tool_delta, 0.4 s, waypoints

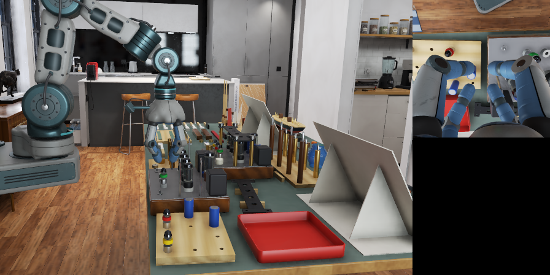R -110 273 1034, 0 100 0, 60 0 80, 36, tips 0 -28 157, 28 0 157, 0 28 157, -28 0 158. Base. Camera 470, 0 21 98, 100 -2 0

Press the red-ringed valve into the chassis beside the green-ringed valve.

R441441550501499498501t500500500i500500500m500500500r500500500 B500500500
